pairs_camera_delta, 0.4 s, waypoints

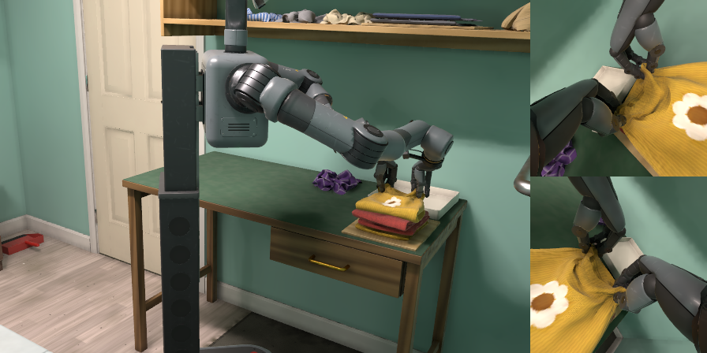R 483 55 1663, -2 96 29, 8 -29 95, 0, tips 15 43 121, 24 57 124, 6 60 125, -13 52 121. L 388 38 1722, -2 96 29, -87 12 -48, 0, tips 19 -42 122, 25 -59 125, 6 -58 125, -13 -52 121. Base. Camera 637, 3 -96 -29

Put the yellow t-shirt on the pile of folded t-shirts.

R: position x=+3 y=+16 z=+11 rotation rx=+0.0 ry=+0.1 rz=-0.1 grip=+1 thumb thumb_x=+5 thumb_y=+23 thumb_z=-11 index index_x=-1 index_y=-15 index_z=-7 middle middle_x=+0 middle_y=-9 middle_z=-5 ring ring_x=+0 ring_y=+0 ring_z=+0 | L: position x=+3 y=+17 z=+12 rotation rx=+0.0 ry=+0.0 rz=-0.1 thumb thumb_x=+2 thumb_y=-23 thumb_z=-11 index index_x=-2 index_y=+19 index_z=-8 middle middle_x=+0 middle_y=+9 middle_z=-4 ring ring_x=+0 ring_y=-1 ring_z=+0
